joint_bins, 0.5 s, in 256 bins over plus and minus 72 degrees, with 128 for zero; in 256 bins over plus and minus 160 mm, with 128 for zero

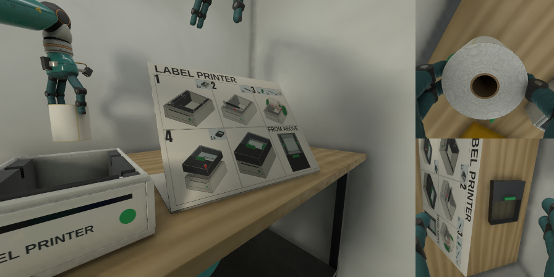R joints 152 29 -77 36 110 -100 -1, 604 34 385, 22 23 -95, 65 69 32, 126, tips 0 -75 146, 12 74 147, -12 74 147. L joints 115 77 -67 55 -87 101 -100, 621 455 172, 7 -3 -100, -27 -96 1, 80, tips 0 50 146, 12 -47 147, -12 -48 147. Torso joints 362. Base. Head 6 7. Camera 185 9 146, 99 10 -12, 10 -100 0

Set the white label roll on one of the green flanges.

128 128 128 128 128 128 128 255 128 128 128 128 128 128 128 128 128 113 143 130 133 134 120 95 133 128 128 128 128 128 128 128 128 128 128 128 128 128 128 128
